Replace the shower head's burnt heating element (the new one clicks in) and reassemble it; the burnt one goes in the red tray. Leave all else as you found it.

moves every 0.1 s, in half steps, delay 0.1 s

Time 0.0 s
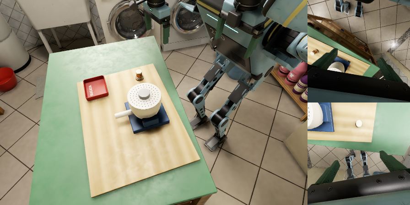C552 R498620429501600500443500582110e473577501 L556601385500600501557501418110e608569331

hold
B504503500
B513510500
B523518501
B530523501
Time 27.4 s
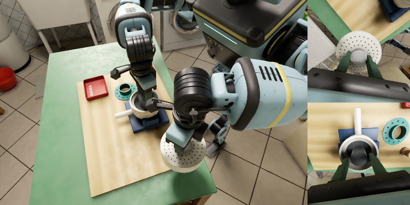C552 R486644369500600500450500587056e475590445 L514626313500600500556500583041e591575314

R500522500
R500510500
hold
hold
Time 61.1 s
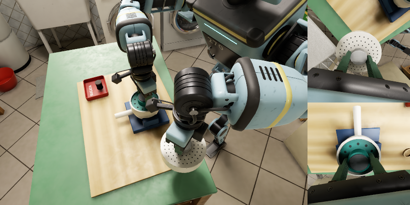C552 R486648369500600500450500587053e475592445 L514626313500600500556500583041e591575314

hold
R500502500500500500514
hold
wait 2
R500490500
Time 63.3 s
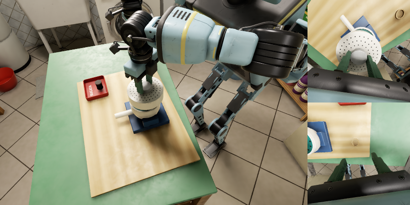C552 R476627428500600499450501587067e465585503 L485628368500600500556500583041e558571339

R498498513 L498540502e494504503
L500528500e498502500
L502522500e498502500
L500514500e498502500
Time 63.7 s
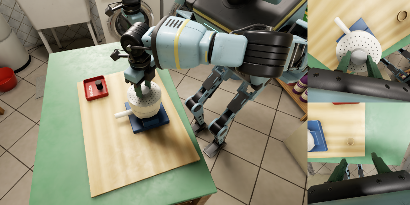C552 R475627432500600500450500587067e466586508 L484637370500600500556500583041e556572341

hold
L500504500
hold
hold
L500504500498520500500
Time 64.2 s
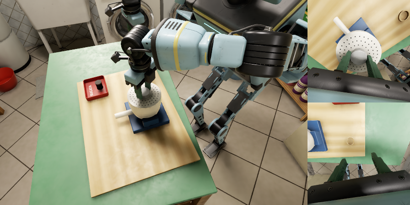C552 R475627432500600500450500587067e466586508 L484638370500600500556500583041e556572341

L500504500500544500500
L500504500500572500500
L500504500500596500500e496518490
L500504500500608500500
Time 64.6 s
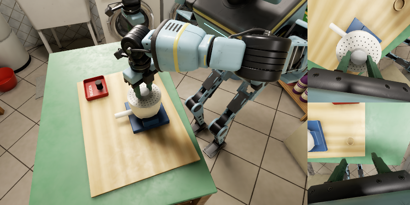C552 R475627432500600500450500587067e466586508 L484638370500600500578500562041e555575339

L500504498500610500500
L500504498500608500500e496518490
L500504498500608500500
L500504498500610498500
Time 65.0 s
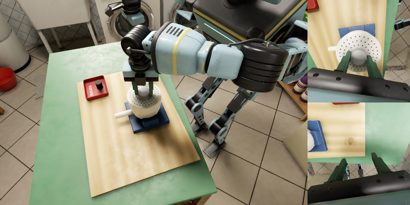C552 R475627432500600500450500587067e466586508 L484638370500600500599500487041e555579337

L500504498500610498500e499520492
L500504498500610498500
L500504498500610498500e499516494
L500502498500608498500
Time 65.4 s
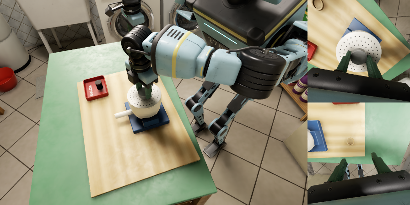C552 R475627432500600500450500587067e466586508 L484638370499600500559500419041e554583335

L500502498500608498500
L500502498500610498500e497514496
L500502498500610498500
L500502498500608498500
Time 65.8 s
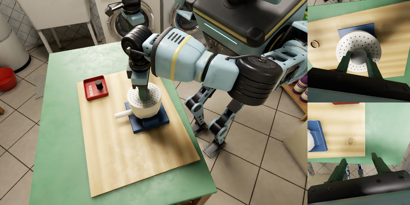C552 R475627432500600500450500587067e466586508 L484638370499600500471500404041e553587334

L502502498500608498500e496512499
L502502498500608498500
L502502498500608498500
L502502498500608498500e498510498
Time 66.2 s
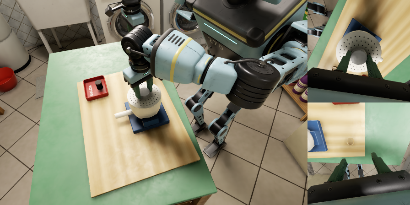C552 R475627432500600500450500587067e466586508 L484638370499600500416499446041e553589333

L502502498500608498500
L502502498499608496500
L502502498499608496500e498510500
L502502498499608496500
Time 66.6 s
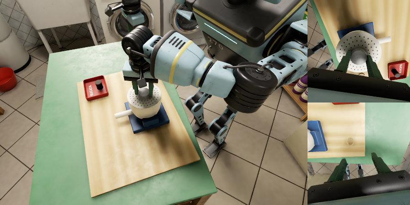C552 R475627432500600500450500587067e466586508 L484639370499600500406499533041e553592333

L502502498499608496500e496506503
L502502498499608496500
L502500498499604496500
L502500498498582498500e496502503
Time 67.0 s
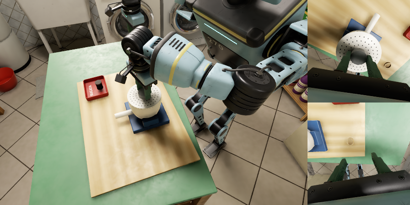C552 R475627432500600500450500587067e466586508 L484639370499600501450499587041e552594333

L502500498498554498514
L502500498498518498500
L500500500498482500500
R500500500 L500500500498438500500
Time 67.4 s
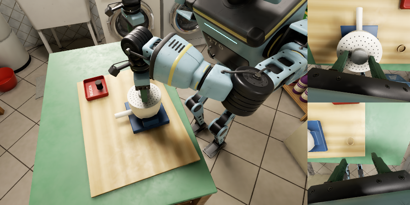C552 R475627432500600500450500587067e466586508 L484639370500600500488500599055e552595333

L500500500500404500500e500490502
L500500500500390500500
L500498500498388500500
L500498500498388500500e502488502
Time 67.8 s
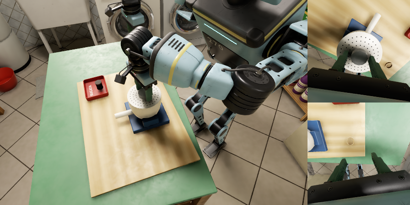C552 R475627432500600500450500587067e466586508 L484639370500600500434500575055e552593333

L500500500498390500500
L500500500500390502500e500486502
L500502500500388502500
L500500500500388500500e504486501
